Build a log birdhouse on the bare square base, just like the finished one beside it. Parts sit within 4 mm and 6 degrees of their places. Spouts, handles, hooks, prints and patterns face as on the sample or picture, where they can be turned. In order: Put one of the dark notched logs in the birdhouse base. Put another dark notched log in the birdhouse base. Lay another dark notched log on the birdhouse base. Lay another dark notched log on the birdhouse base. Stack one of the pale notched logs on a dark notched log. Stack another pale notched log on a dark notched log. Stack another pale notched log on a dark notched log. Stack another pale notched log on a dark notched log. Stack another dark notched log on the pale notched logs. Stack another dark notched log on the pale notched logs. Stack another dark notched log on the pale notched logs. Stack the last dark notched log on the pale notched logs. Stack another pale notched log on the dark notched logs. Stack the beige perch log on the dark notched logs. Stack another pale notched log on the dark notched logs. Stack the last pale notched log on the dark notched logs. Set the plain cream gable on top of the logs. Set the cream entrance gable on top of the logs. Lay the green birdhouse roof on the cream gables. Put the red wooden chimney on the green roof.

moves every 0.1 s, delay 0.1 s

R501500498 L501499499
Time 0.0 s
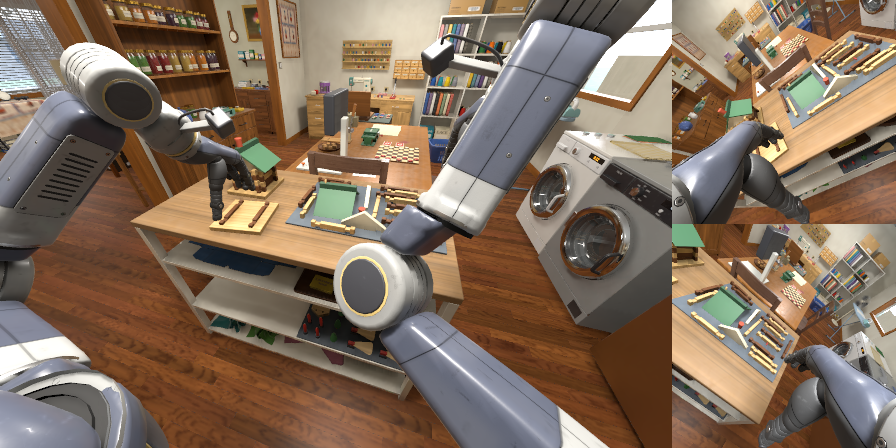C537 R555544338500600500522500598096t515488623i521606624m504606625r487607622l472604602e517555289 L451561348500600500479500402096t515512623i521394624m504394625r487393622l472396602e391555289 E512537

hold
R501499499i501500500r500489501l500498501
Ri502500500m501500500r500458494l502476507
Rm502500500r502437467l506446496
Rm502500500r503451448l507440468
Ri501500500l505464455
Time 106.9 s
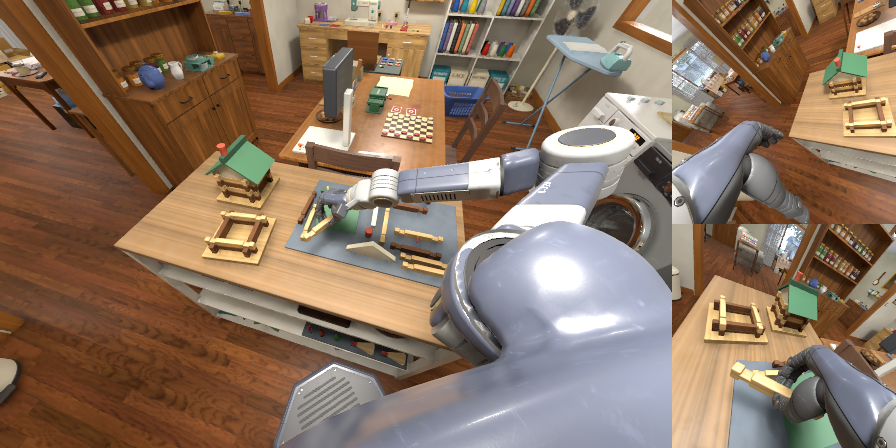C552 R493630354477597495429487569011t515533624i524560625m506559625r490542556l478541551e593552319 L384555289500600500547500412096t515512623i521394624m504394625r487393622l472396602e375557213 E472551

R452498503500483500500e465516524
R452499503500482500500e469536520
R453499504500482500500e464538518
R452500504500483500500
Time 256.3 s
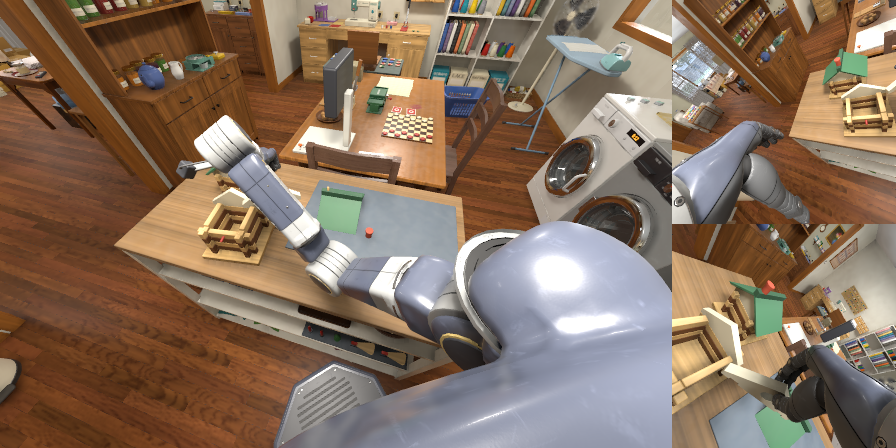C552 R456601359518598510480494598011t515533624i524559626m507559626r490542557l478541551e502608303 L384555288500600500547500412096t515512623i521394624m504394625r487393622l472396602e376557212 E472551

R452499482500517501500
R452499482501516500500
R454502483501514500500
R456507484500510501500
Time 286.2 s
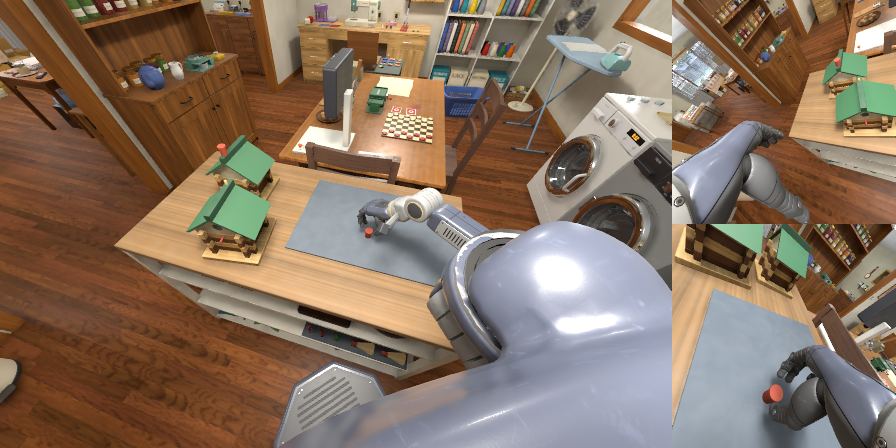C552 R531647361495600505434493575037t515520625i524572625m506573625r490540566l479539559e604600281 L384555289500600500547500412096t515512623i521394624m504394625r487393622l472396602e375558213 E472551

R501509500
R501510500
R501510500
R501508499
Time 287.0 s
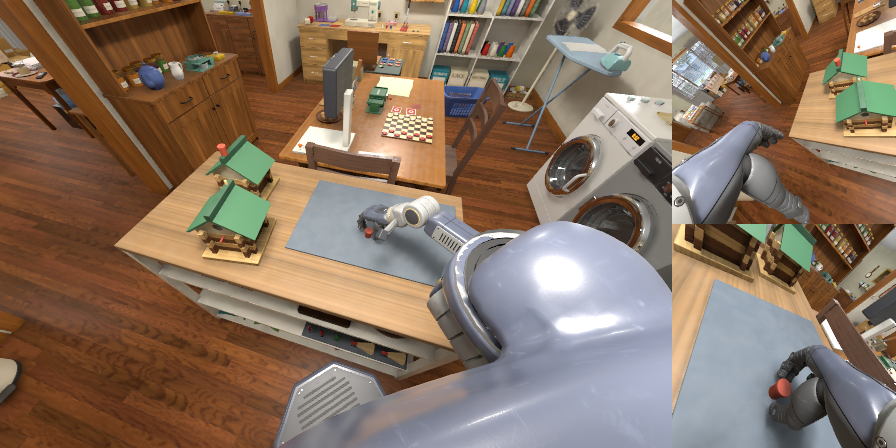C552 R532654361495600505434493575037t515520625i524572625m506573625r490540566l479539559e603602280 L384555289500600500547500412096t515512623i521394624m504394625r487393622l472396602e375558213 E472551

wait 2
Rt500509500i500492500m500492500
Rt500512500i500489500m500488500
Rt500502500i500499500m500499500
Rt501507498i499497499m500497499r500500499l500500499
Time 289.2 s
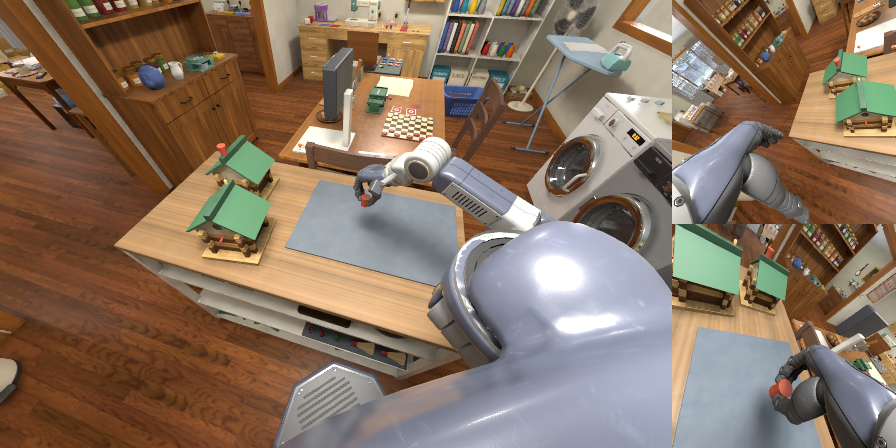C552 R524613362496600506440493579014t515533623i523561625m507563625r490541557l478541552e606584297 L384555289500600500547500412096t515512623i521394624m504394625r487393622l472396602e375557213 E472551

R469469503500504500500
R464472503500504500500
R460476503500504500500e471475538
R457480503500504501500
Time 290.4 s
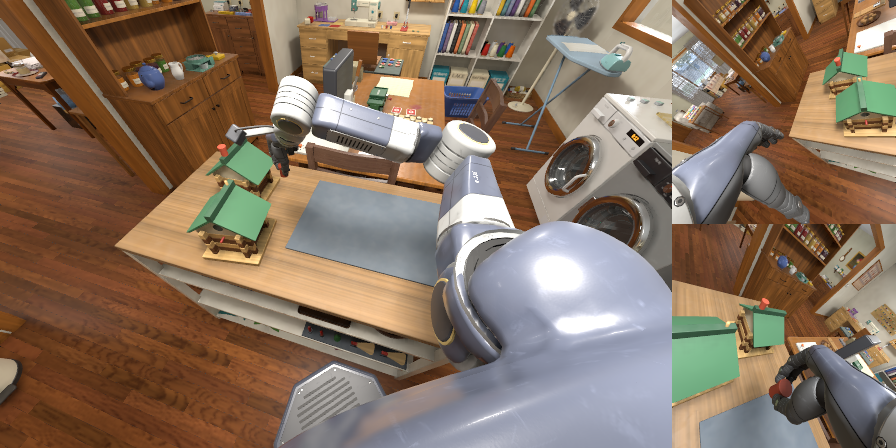C552 R466592368497600505456494589014t515533623i524562625m507563625r490542556l478542551e556561337 L384556288500600500547500412096t515512623i521394624m504394625r487393622l472396602e375558212 E472551

R448499504501504500500e443494500
R448499504501504500500e443494494
R450501504500503501500e446495491
R454501504500502501500
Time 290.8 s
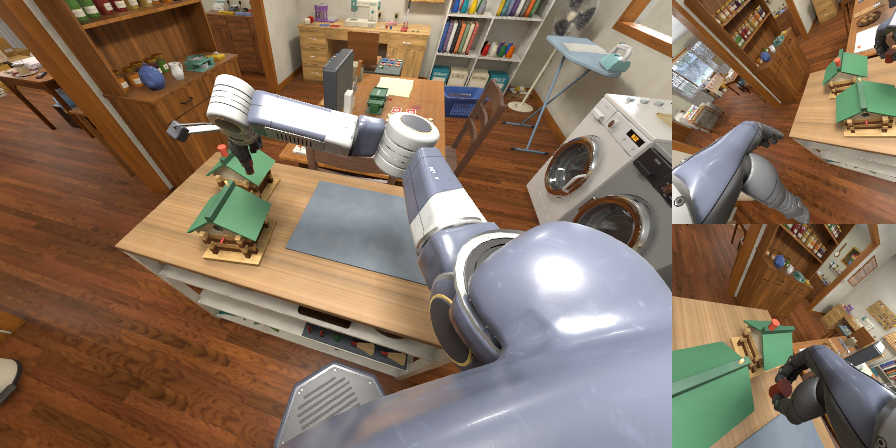C552 R445592371498600506461494592014t515533623i524562625m507563625r490542556l478542551e532558337 L384556288500600500547500412096t515512623i521394624m504394625r487393622l472396602e375558212 E472551

R463503504501501501500
R475510502
R486511502
R496511501
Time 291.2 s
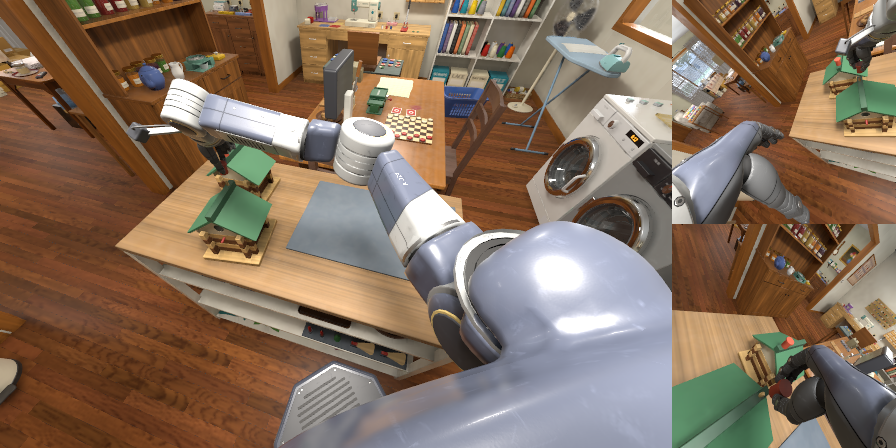C552 R425595373497600506463493593014t515533623i524562625m507563625r490542556l478542551e515558333 L385557288500600500547500412096t515512623i521394624m504394625r487393622l472396602e376558212 E472551

R501507500
hold
R502500499
hold
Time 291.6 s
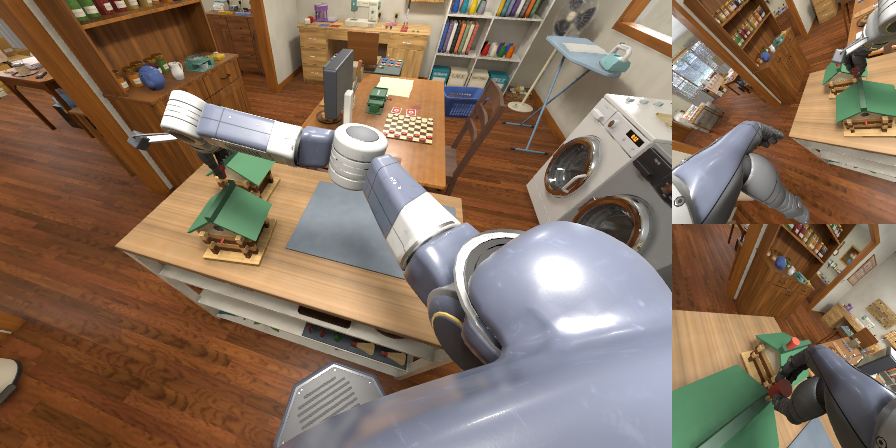C552 R424598373497600506463493593014t515533623i524562625m507563625r490542556l478542551e513560332 L385556288500600500547500412096t515512623i521394624m504394625r487393622l472396602e376558212 E472551

hold
hold
hold
R503499500500501500500
hold
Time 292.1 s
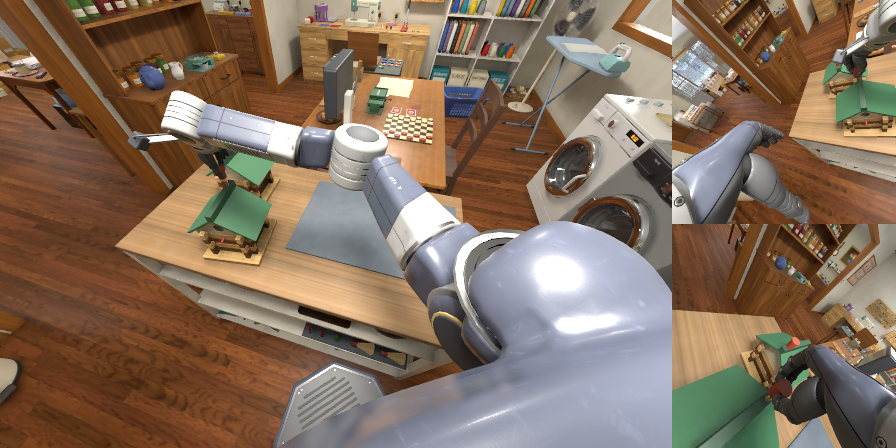C552 R424598373497600507463493593014t515533623i524562625m507563625r490542556l478542551e513560332 L385556288500600500547500412096t515512623i521394624m504394625r487393622l472396602e376558212 E472551

R503499500500500500500
hold
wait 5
Rt501510497m499495498r500501500
R501500499
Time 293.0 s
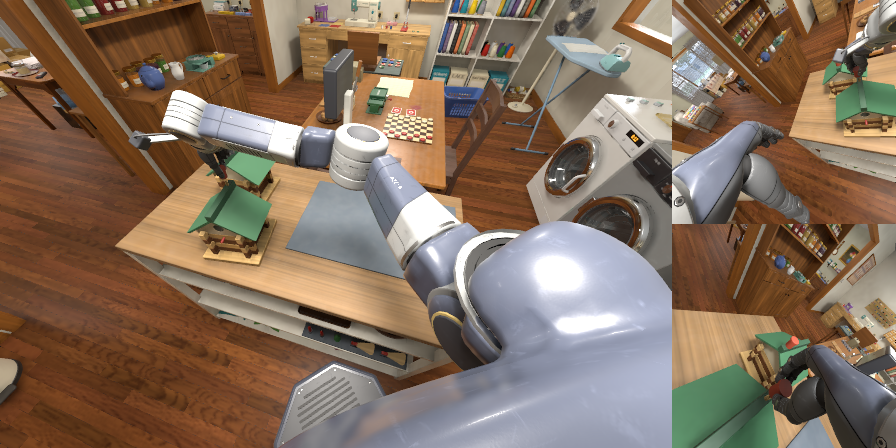C552 R424598373497600507464493593014t515533623i524562625m507563625r490542556l478542551e513560332 L385556288500600500547500412096t515512623i521394624m504394625r487393622l472396602e376558212 E472551

R501501498501500498500
R502503497502500496500t502511497i499494498m500494498
R502504497502500497500
R502505498501500498500
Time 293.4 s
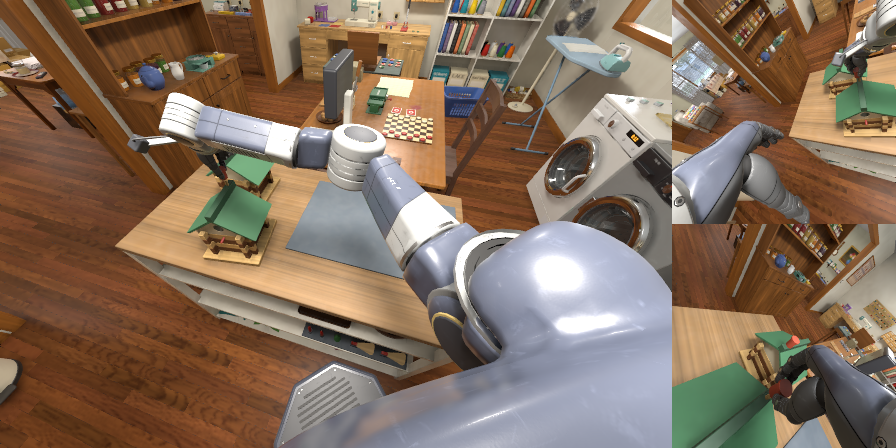C552 R424599373499600507464493593014t516533623i524562625m506563625r490543556l478542551e512560331 L385556288500600500547500412096t515512623i521394624m504394625r487393622l472396602e376558212 E472551

R502505499
R502505499500500499500
R501505499
R501504499t500510497i499495499
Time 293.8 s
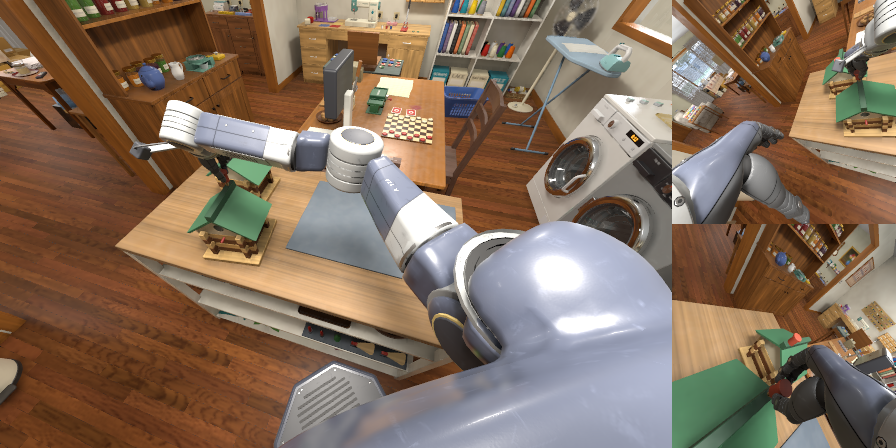C552 R424602373503600509464493593014t516533624i524561625m506563625r490543556l478542551e511560331 L385556288500600500547500412096t515512623i521394624m504394625r487393622l472396602e376558212 E472551

R502504499
R502505499
R502505500
R501505500t500509497m500495498
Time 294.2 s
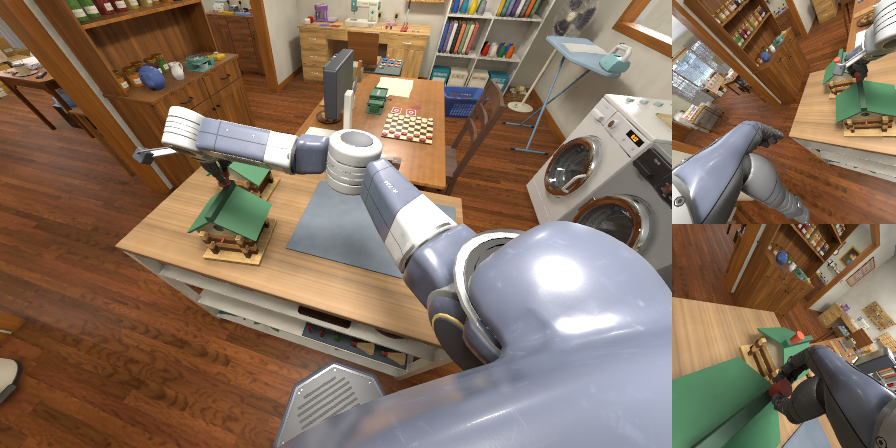C552 R424604372503600509463493593014t516533624i524561625m506563625r490543556l478542551e511562331 L385556288500600500547500412096t515512623i521394624m504394625r487393622l472396602e376558212 E472551

R502503499
R502501499t500509498i499496499m500495499
hold
hold
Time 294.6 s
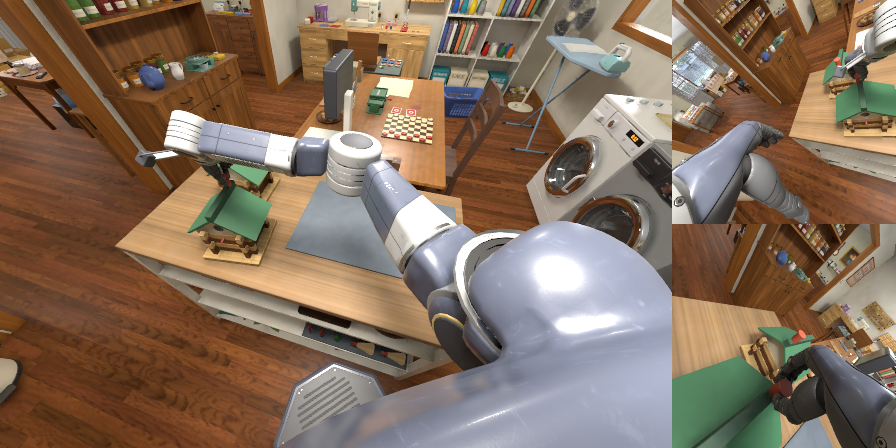C552 R424605373503600509463493593014t516533624i524561625m506563625r490543556l478542551e511563331 L385556288500600500547500412096t515512623i521394624m504394625r487393622l472396602e376558212 E472551

hold
Rt500504499i500498499m500498499
Rt500499500i500501500m500500499
Rt500498500i500502500m500502500
Rt500497500i500503500m500503500
Rt500497500i500504500m500504500
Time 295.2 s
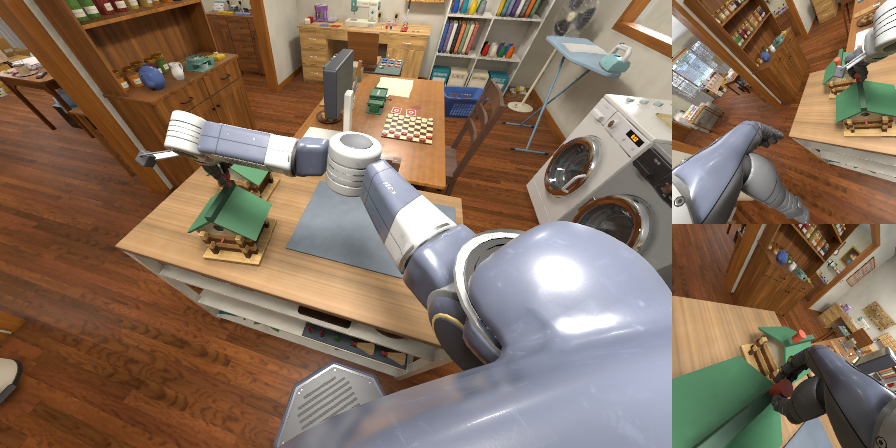C552 R424605373503600509463493593016t516532624i524562625m506564625r490543556l478542551e511563331 L384556288500600500547500412096t515512623i521394624m504394625r487393622l472396602e376558212 E472551

Rt500492500i500509500m500508500r500499502l500499502
Rt500490500i500510500m500509500r500497504
Rt500491500r500497504l501498505
Rr500499505l501499503
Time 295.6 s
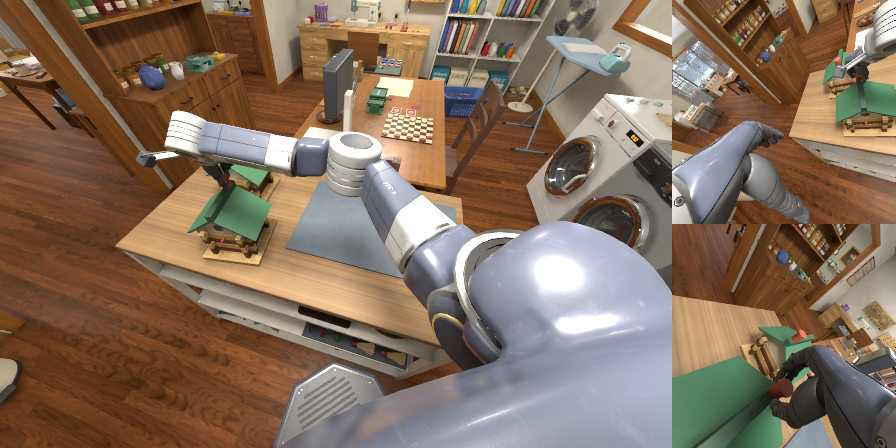C552 R424606373503600509463493593029t515526624i524570625m506571625r490542558l478541552e511563331 L385556288500600500547500412096t515512623i521394624m504394625r487393622l472396602e376558212 E472551

Rr500500504
Rr500501503l500500502
Rr500500502
R502495499r500500502
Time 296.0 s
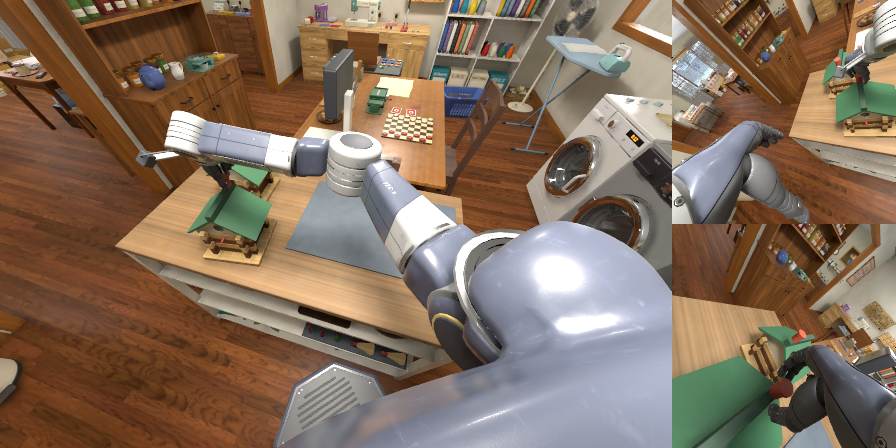C552 R424606373503600509463493593041t515519624i524575625m506575625r490540564l478540556e511563331 L385556288500600500547500412096t515512623i521394624m504394625r487393622l472396602e376558212 E472551

R502489499r500500502l500500502
R503478498
R506467495e502483501 Le501500501
R514465488l501499501e510482504
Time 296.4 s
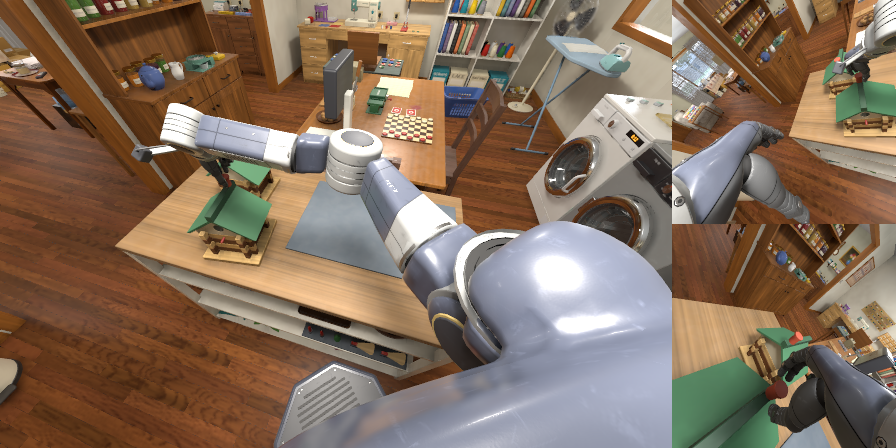C552 R425601372503600509463493593041t515519624i524575625m506575625r490540566l478540559e511561331 L385556288500600500547500412096t515512623i521394624m504394625r487393622l472396602e376558212 E472551

R524471479e521487508
R533481472e530494511
R539491467e532499511
R537499468e528501508
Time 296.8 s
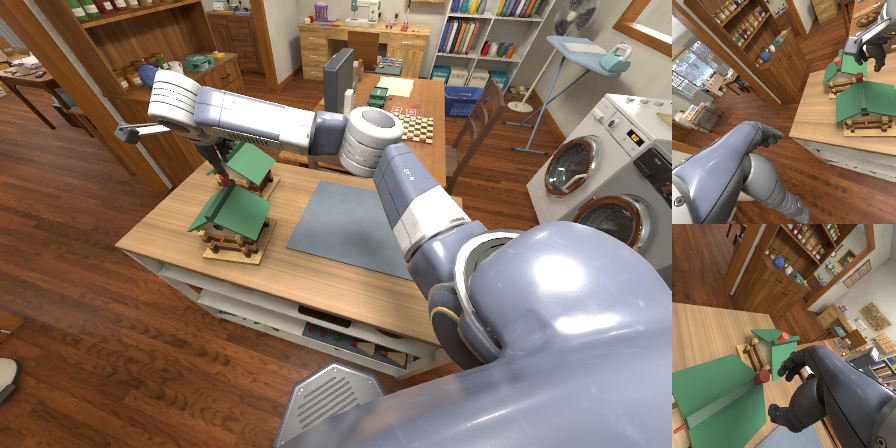C552 R434588364503600509463492593041t515519624i524575625m506575625r490540566l479539560e520554335 L385556288500600500547500412096t515512623i521394624m504394625r487393622l472396602e376558212 E472551

R531500473
R522499480
R514500487
R508501493
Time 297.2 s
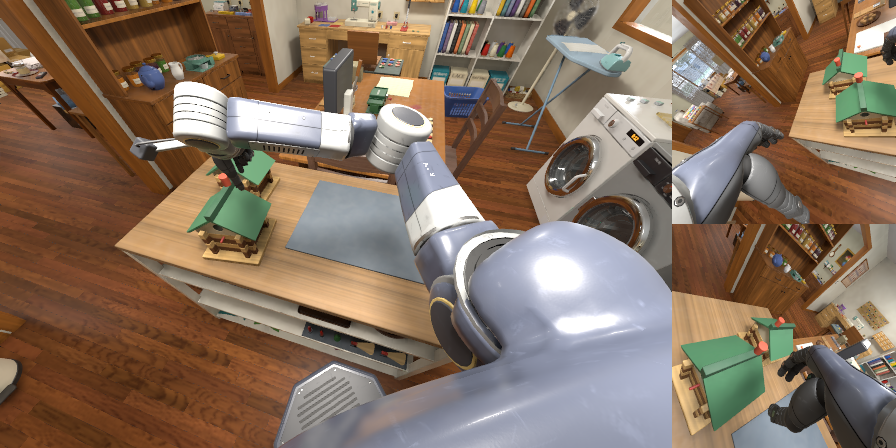C552 R446587352503600509463492593041t515519624i524575625m506575625r490540566l479539560e531554337 L384556288500600500547500412096t515512623i521394624m504394625r487393622l472396602e375558212 E472551

R504500497
hold
hold
hold
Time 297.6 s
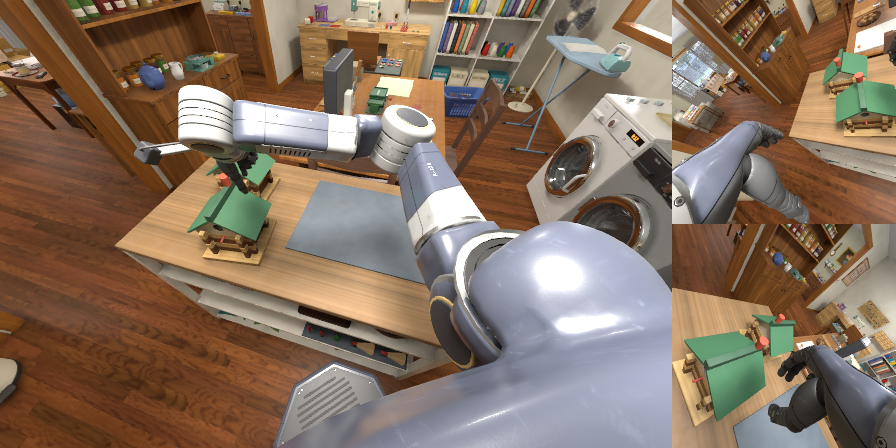C552 R448588350503600509463493593041t515519624i524575625m506575625r490540566l479539560e532555338 L384556288500600500547500412096t515512623i521394624m504394625r487393622l472396602e376558212 E472551

hold
hold
hold
hold
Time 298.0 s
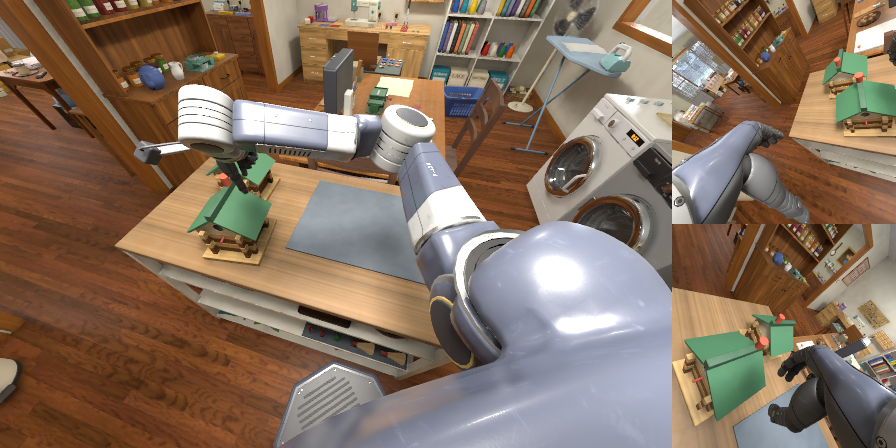C552 R448588350503600509463493593041t515519624i524575625m506575625r490540566l479539560e532555338 L384556288500600500547500412096t515512623i521394624m504394625r487393622l472396602e376558212 E472551

hold
hold
hold
hold
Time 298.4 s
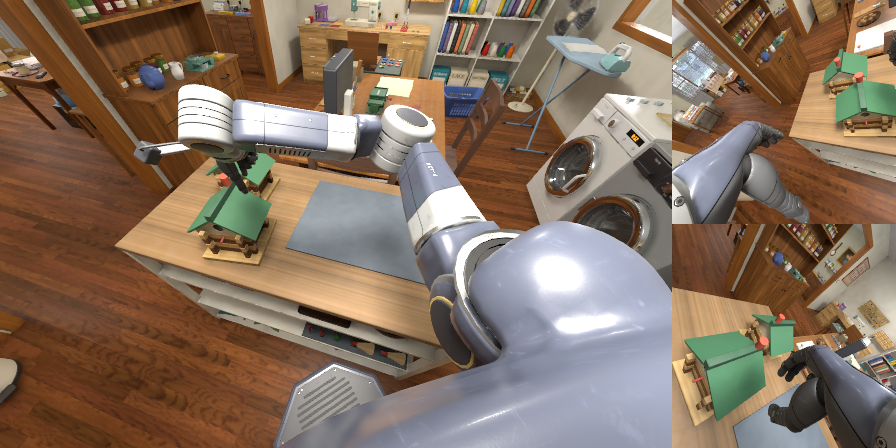C552 R448588350503600509463493593041t515519624i524575625m506575625r490540566l479539560e532555338 L384556288500600500547500412096t515512623i521394624m504394625r487393622l472396602e376558212 E472551

done
